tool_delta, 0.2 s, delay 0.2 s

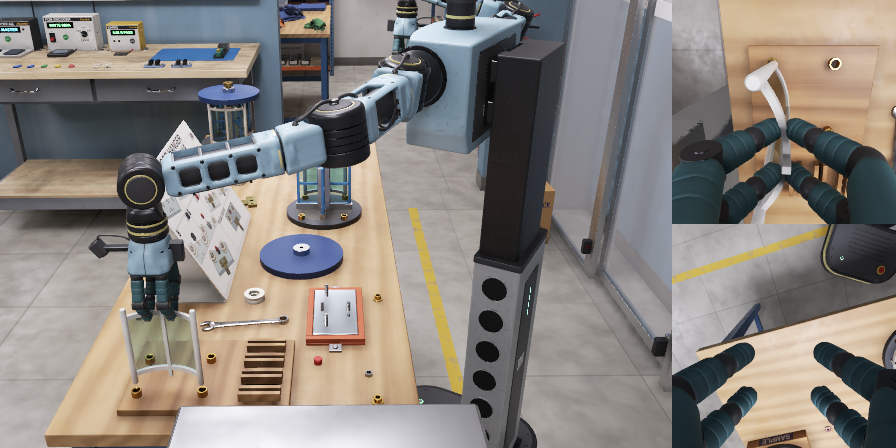R 194 432 1951, -2 100 0, -26 -1 -96, 40, tips 19 -28 131, 19 28 131, -19 28 131, -19 -29 131. L -283 584 896, 0 100 0, 1 0 100, 0, tips 19 8 130, 19 -8 131, -19 -8 130, -19 7 131. Base. Camera 755, 0 44 90, 100 1 0

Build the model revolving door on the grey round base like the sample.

R501499500500500500500t500500500i500501500m500501500r500500500 L475570439500500539501t500482490i500530481m500527483r500471481 B500500500
